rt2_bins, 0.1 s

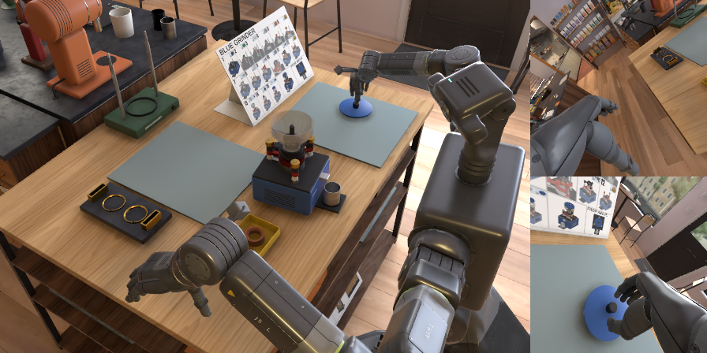R 450 -690 73, 0 0 -100, 48 -88 0, 37, tips 15 21 124, 21 73 125, 4 73 125, -13 73 122, -28 75 109. L 397 485 409, 0 0 -100, -100 0 0, 96, tips 15 12 123, 21 -106 124, 4 -106 125, -13 -107 122, -28 -104 102. Base. Camera 27 858 1142, 34 -65 -68, -90 -44 -2

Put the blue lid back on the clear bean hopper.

0 127 127 127 128 128 127 156 128 128 128 128 128 128 128 128 128 128 128 128 128 128 128 128 128 128 128 128 128 0 128 128 128 128 128 128 128 128 128 128 128 128 128 128 128 128 128 128
